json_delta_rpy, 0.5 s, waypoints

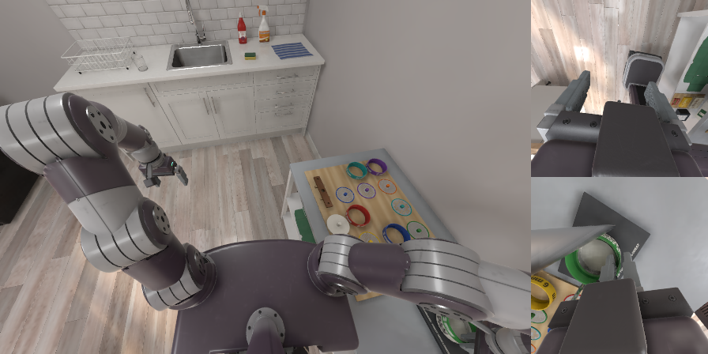R -148 -602 88, -14 -16 -98, -75 67 0, 16. L 388 330 232, 0 0 -100, 0 -100 0, 94. Base. Camera 10 -6 802, 55 -3 -83, -6 -100 0

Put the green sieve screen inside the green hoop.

{"right": {"position": {"x": 24.4, "y": 70.6, "z": 11.4}, "rotation": {"roll": 4.9, "pitch": -1.5, "yaw": 8.4}}, "left": {"position": {"x": -0.4, "y": 0.8, "z": -0.1}, "rotation": {"roll": -0.1, "pitch": 0.0, "yaw": 0.0}}}
